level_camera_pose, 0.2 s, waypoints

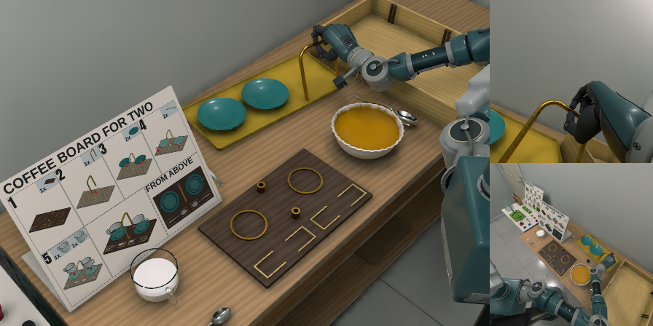R 185 953 1356, -48 57 66, -34 -82 47, 0, tips 18 35 106, 19 55 108, 7 45 63, -10 43 56, -22 42 51. Base. Camera 1090, 0 72 69, 100 1 0
R546738589452557566466418547000t500500500i500500500m500500500r500500500l500500500 B500500500

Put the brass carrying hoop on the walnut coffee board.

R549734586448547571472412538000t500505497i501495497r500500501l501499501
